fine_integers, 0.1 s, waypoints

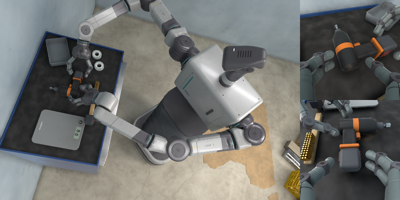R 486 -500 41, 51 51 -69, 71 -71 0, 61, tips 0 -40 145, 12 39 147, -12 39 147. L 551 -404 47, 31 -71 -63, -92 -40 0, 61, tips 0 40 146, 12 -39 146, -12 -39 146. Camera 704 28 1142, -38 -16 -91, -78 58 23
48649,-50048,4136,-24373,-10125,-10425,6115,0,-3975,14541,1151,3851,14651,-1152,3851,14651,55053,-40441,4667,20674,-13622,9884,6136,0,3987,14568,1151,-3858,14637,-1152,-3858,14637

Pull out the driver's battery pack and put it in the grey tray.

49142,-49386,3336,-24513,-10009,-10439,5892,0,-3906,14540,1151,3772,14650,-1152,3773,14650,55152,-40980,3467,20658,-13625,9859,5860,0,3847,14563,1151,-3732,14638,-1152,-3732,14638
